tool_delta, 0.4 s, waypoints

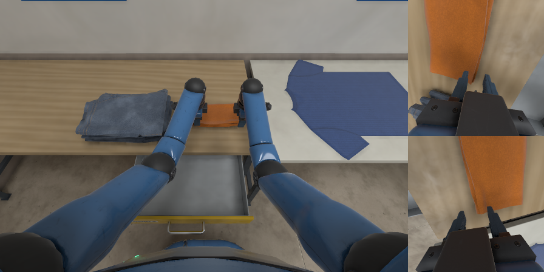R 172 679 571, -1 98 18, 0 -18 98, 51. L -32 679 572, 0 99 17, 0 17 -99, 36. Base. Head 0 55. Camera 1545, 0 82 57, 100 0 0

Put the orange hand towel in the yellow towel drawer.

R500499499500500500500 L500501499500500500500 B508500500 E501500
